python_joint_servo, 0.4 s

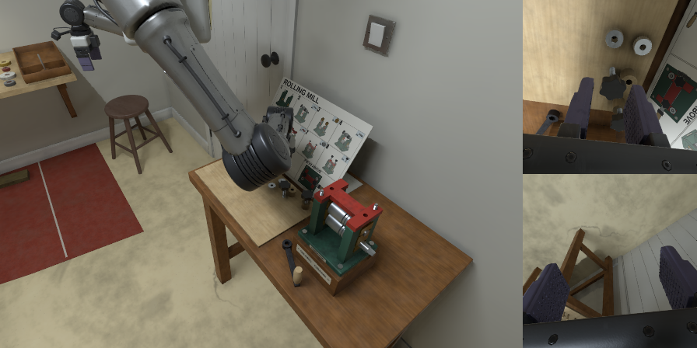R joints 2 30 4 111 32 -112 7, 392 -400 289, 0 0 -100, 0 -100 0, 94. L joints -35 28 -92 98 -38 -75 44, -252 91 121, 1 0 -100, -87 -49 -1, 34. Torso joints 597. Base. Camera -116 827 767, -9 -73 -67, -99 11 0
right.servo_j([0.030, 0.523, 0.077, 1.944, 0.565, -1.960, 0.131])
right.gripper.move(0.094)
left.servo_j([-0.614, 0.493, -1.612, 1.706, -0.666, -1.309, 0.762])
left.gripper.move(0.034)
torso.move(0.597)
base.move(0.000, 0.000, 0.000)

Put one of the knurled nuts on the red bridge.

right.servo_j([0.029, 0.523, 0.077, 1.943, 0.565, -1.959, 0.130])
left.servo_j([-0.544, 0.381, -1.591, 1.486, -0.604, -1.189, 0.788])
